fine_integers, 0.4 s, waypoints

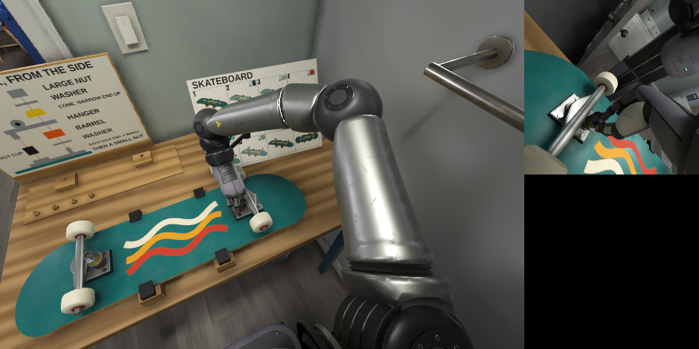R 434 -110 124, 1 0 -100, -100 0 -1, 4, tips 12 18 105, 16 32 98, 6 37 63, -8 34 55. Base. Head -25 52. Camera 116 -29 637, 56 -26 -79, -42 -91 0
43358,-11002,12435,-22217,22160,-135,420,1160,1765,10519,1644,3192,9780,551,3699,6265,-805,3363,5547,0,0,0,-4351,9058

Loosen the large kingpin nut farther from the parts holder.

43073,-11519,11053,-26818,16330,-65,421,1271,2310,10447,1361,4220,10508,547,3689,6237,-807,3370,5522,1,0,0,-4348,9056
